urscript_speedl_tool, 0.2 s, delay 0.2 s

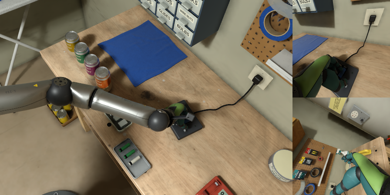R 101 578 -6, 54 -14 83, 83 27 -49, 96, tips 15 -12 123, 21 106 124, 4 106 125, -13 107 122, -28 104 102. L 204 891 435, 50 86 -12, -18 -3 -98, 16, tips 15 -25 124, 15 -69 125, 6 -44 75, -10 -40 66, -22 -39 59. Camera 941, 4 85 52, 100 -5 0

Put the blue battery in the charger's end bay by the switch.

speedl(in_tool([0.000, 0.000, 0.000, 0.00, 0.00, 0.00]), a=5) # right
rq_move(0) # right
set_thumb([0.000, 0.000, 0.000]) # right
set_index([0.000, 0.000, 0.000]) # right
set_middle([0.000, 0.000, 0.000]) # right
set_ring([0.000, 0.000, 0.000]) # right
set_little([0.000, 0.000, 0.000]) # right
speedl(in_tool([0.001, 0.029, 0.002, -0.42, -0.10, 0.48]), a=5) # left
rq_move(210) # left
set_thumb([0.000, 0.000, 0.000]) # left
set_index([0.000, 0.000, 0.000]) # left
set_middle([0.000, 0.000, 0.000]) # left
set_ring([0.000, 0.000, 0.000]) # left
set_little([0.000, 0.000, 0.000]) # left
